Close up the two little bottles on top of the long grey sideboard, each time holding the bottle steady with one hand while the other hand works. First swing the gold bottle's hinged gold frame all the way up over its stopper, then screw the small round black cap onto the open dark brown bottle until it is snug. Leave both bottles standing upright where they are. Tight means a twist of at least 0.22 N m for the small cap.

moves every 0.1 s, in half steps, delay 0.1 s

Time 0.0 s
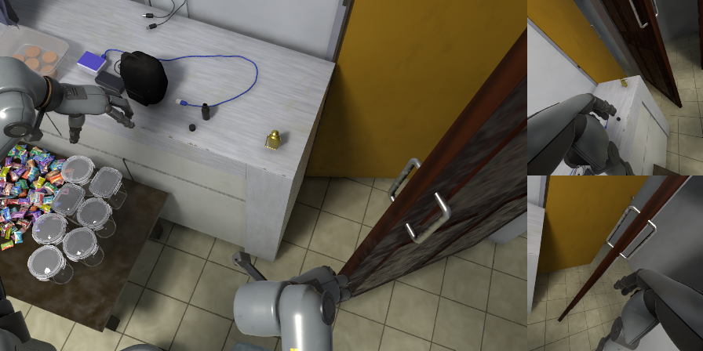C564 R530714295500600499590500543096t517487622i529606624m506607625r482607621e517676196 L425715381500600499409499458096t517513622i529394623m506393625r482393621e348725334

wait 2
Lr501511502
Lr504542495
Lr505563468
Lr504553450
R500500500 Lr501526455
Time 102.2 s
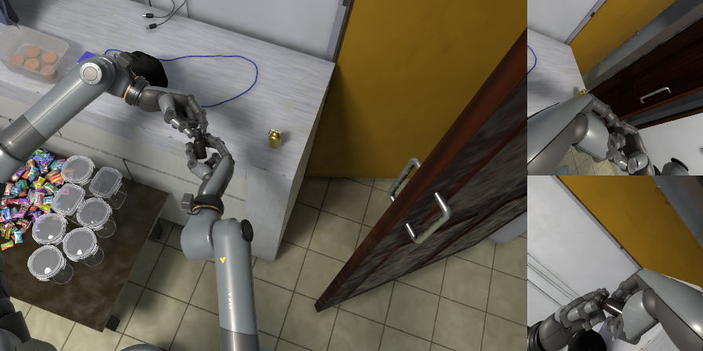C564 R475718375443515581582502557015t517529623i525563624m506558622r487542561e497712236 L473711378549508413421461452000t521460622i525434625m506455564r486457556e365720348

R502502499t499485500i501508500m500511501r500499505
R500504500t500485499i501510500m500512500
Rt501494499m500509500
R499502498t501504500m500505501 Lt505461475i497552464
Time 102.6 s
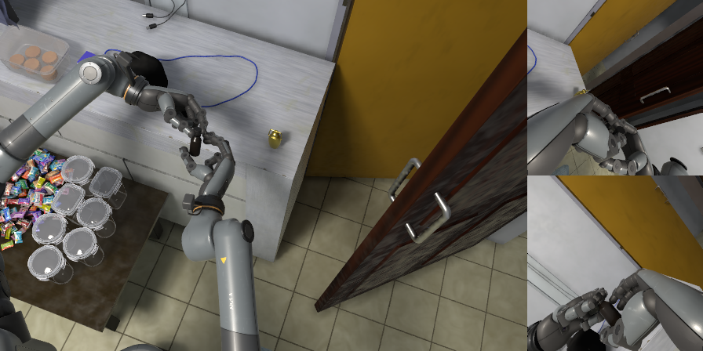C564 R476719375443515581582502557043t516512623i526572624m506571624r487541566e497712236 L473711378549508413421461452000t523460622i525434625m506455564r486457556e365720349

Rt501508500
hold
hold
Lt509464478i497548470
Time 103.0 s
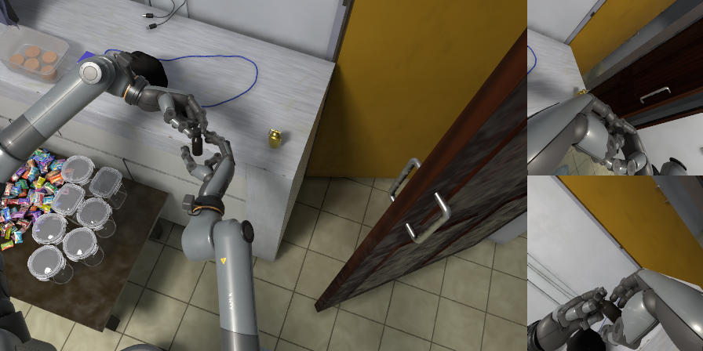C564 R476719375443515581582502557039t517519623i526574624m506574625r487541566e497712235 L473711378549508413421461452000t519459621i525434625m506455564r486457556e365720349

Lt508470484i497543476m500500499
Lt507476489i497538482
Lt507481492i498533486
Lt507481492i498528488
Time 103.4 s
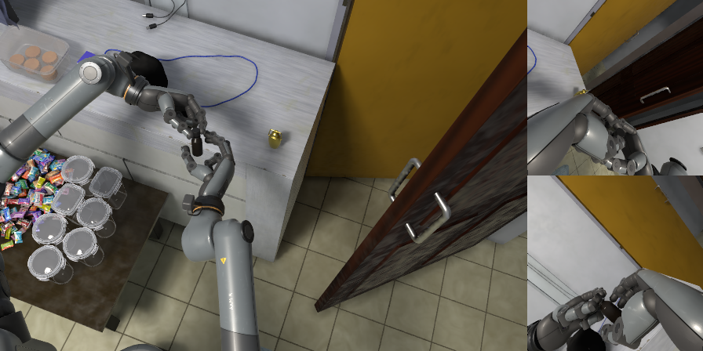C564 R476719375443515581582502557038t517519623i526574624m506574625r487541566e497712235 L473711378549508413421461452001t518463623i525438624m506455563r486457556e365720349

Li498524489
Lt505479492i498522491
Lt504480492i498521491
Lt503481493i498520492
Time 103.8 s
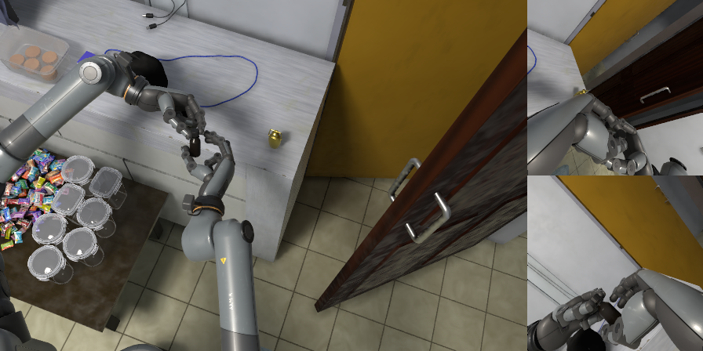C564 R476719375443515581582502557038t517519623i526574624m506574625r487541566e497712235 L473711378549508413421461452002t521466624i525439625m506455563r486457556e365720349

L499500498501498502500t503482494i498520492e492492499
L499500498504494502500i498519492
L497498500508490501500
L496498498513486499500
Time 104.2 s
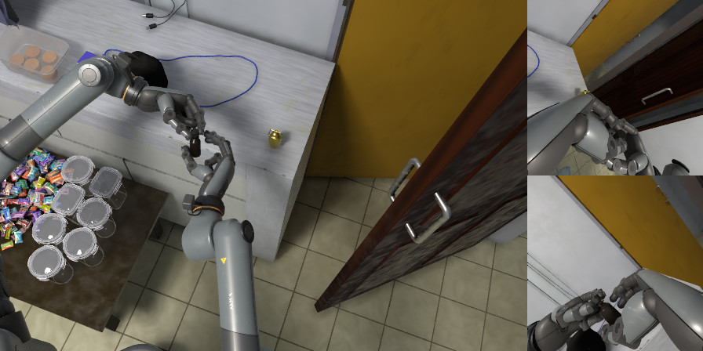C564 R476719375443515581582502557038t517519623i526574624m506574625r487541566e497712235 L473711378552511415424462448003t520467624i525439624m506455563r486457556e362719348

L496500498514482501500
L496500498514480501500
L496500498514482501500
L496498498514482501500t503482494
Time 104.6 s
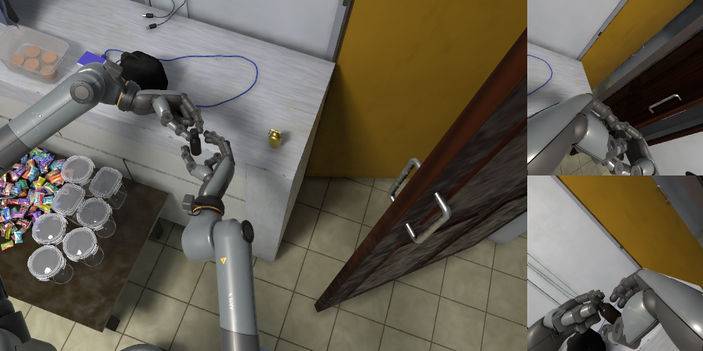C564 R476719375443515581582502557038t517519623i526574624m506574625r487541566e497712235 L473711378563521425432468434003t520467624i525440624m506455563r486457556e355718344

L497498497514482501500
L497500497514482501500
L497500497514482501500
L497500497513480499500e470482484
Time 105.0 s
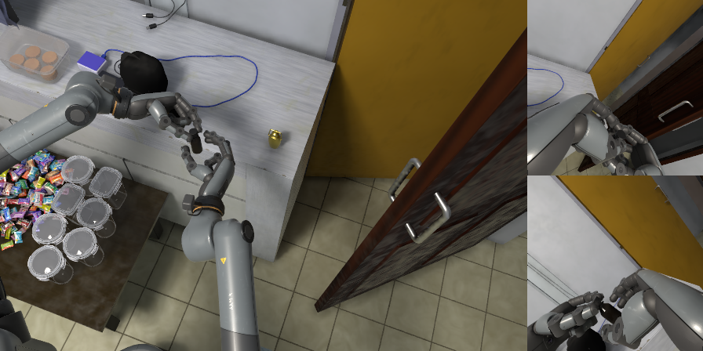C564 R476719375443515581582502557038t517519623i526574624m506574625r487541566e497712235 L472712378571528436441474424002t519467624i525440624m506455563r486457556e351717341

L497498497513482499500
L497498497513484499500t502482493i498517493
L499500498510488499500
L499502498506492500500
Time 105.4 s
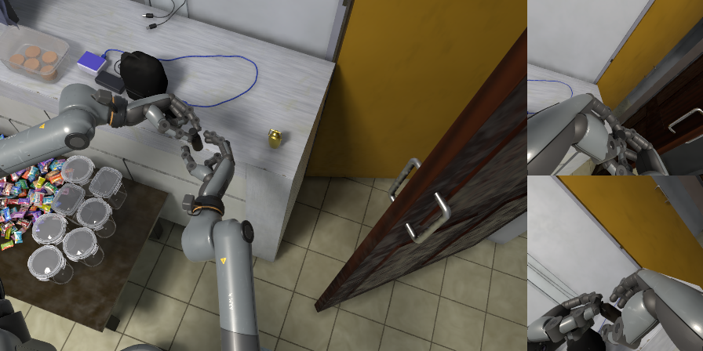C564 R476719375443515581582502557038t517519623i526574624m506574625r487541566e497712235 L472712378579534449452483414002t517466623i525440624m506455563r486457556e345713338

hold
hold
hold
L500498500498500501500
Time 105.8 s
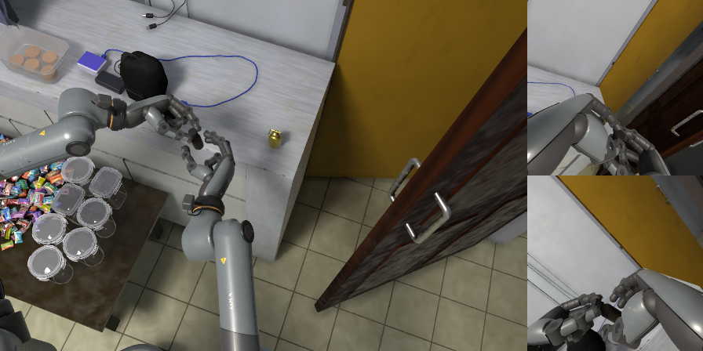C564 R476719375443515581582502557038t517519623i526574624m506574625r487541566e497712235 L472712378580534451453484413002t517466623i525440624m506455563r486457556e344713337

L500498500497498503500
L502498499493498504500
L502500499490498504500
L502500499487498503500
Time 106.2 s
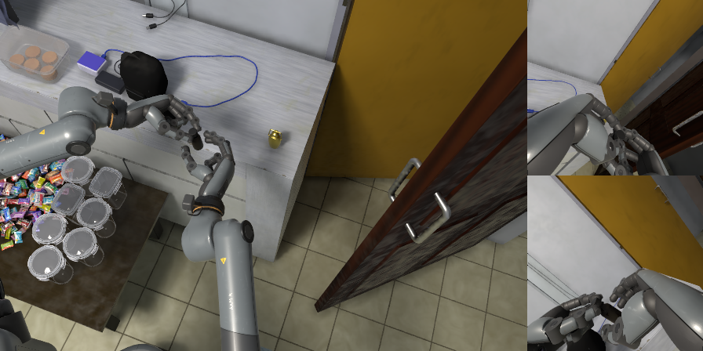C564 R476719375443515581582502557038t517519623i526574624m506574625r487541566e497712235 L472712378580534450455479413002t517466623i525440624m506455563r486457556e344712338

L502500499487498503500
L500498500490500504500
L500500500
L502500499498500501500
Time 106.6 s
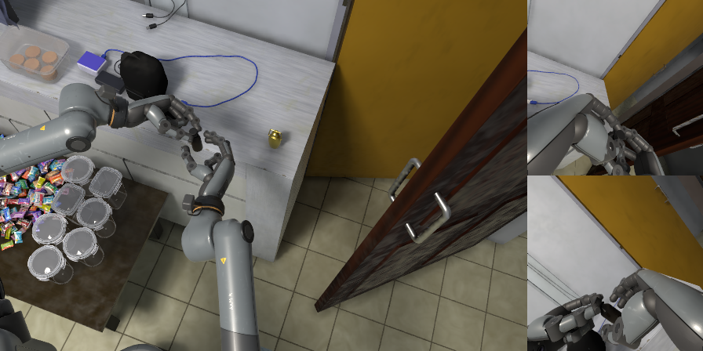C564 R476719375443515581582502557038t517519623i526574624m506574625r487541566e497712235 L472712378579532448456471415002t517466623i525440624m506455563r486457556e345711339

hold
hold
hold
Rt500504500i500496500m500494500
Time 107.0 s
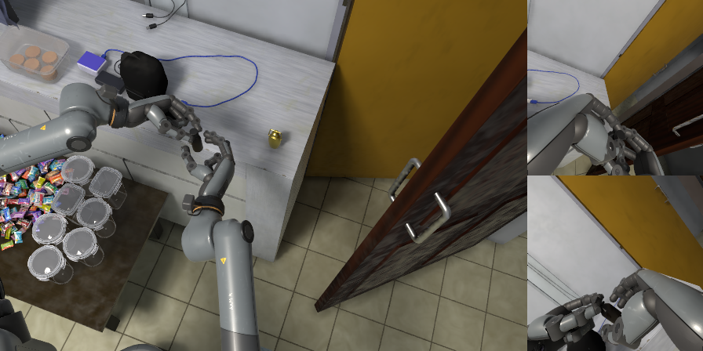C564 R476719375443515581582502557038t517519623i526574624m506574625r487541566e497712235 L472712378579532448456471415002t517466623i525440624m506455563r486457556e345711339

hold
Ri500496500
Rt500504500i500496500m500494499
Ri500496500m500494500
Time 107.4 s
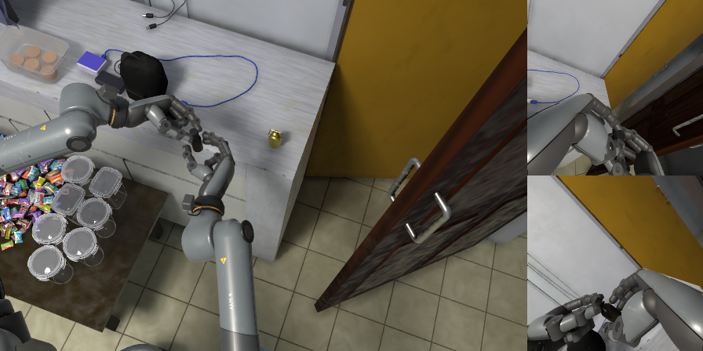C564 R476719375443515581582502557030t517523623i526570624m506568625r487541566e497712235 L472712378579532448456471415002t517466623i525440624m506455563r486457556e345711339

Rt499504500i500496500
Rt499504500i500496500m500495500
Rt500504500i500496500m500500499
Rt500504500i500496500
